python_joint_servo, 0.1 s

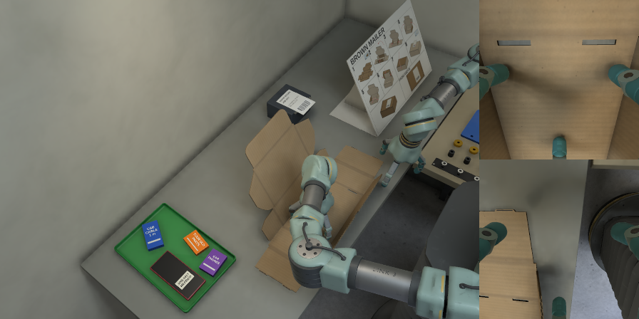R joints 84 50 -100 130 -141 101 81, 394 -226 52, 12 -5 -99, -85 50 -13, 118, tips 0 -67 147, 58 33 147, -58 34 147. L joints 79 18 -93 86 -131 100 69, 513 51 17, -1 0 -100, 87 49 -1, 113, tips 0 64 147, 56 -32 146, -57 -32 146. Torso joints 342. Base. Camera 189 717 1208, 42 -47 -77, -80 -59 -8
right.servo_j([1.461, 0.879, -1.737, 2.277, -2.466, 1.764, 1.421])
right.gripper.move(0.118)
right.move_thumb(0.000, -0.067, 0.147)
right.move_index(0.058, 0.033, 0.147)
right.move_middle(-0.058, 0.034, 0.147)
left.servo_j([1.371, 0.309, -1.622, 1.508, -2.286, 1.740, 1.196])
left.gripper.move(0.113)
left.move_thumb(0.000, 0.064, 0.147)
left.move_index(0.056, -0.032, 0.146)
left.move_middle(-0.057, -0.032, 0.146)
torso.move(0.342)
base.move(0.000, 0.000, 0.000)

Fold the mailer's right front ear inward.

right.servo_j([1.490, 0.853, -1.720, 2.095, -2.351, 1.740, 1.265])
right.move_middle(-0.058, 0.033, 0.147)
left.servo_j([1.344, 0.307, -1.634, 1.500, -2.307, 1.717, 1.211])
left.gripper.move(0.117)
left.move_thumb(0.000, 0.066, 0.146)
left.move_index(0.054, -0.033, 0.148)
left.move_middle(-0.062, -0.032, 0.146)
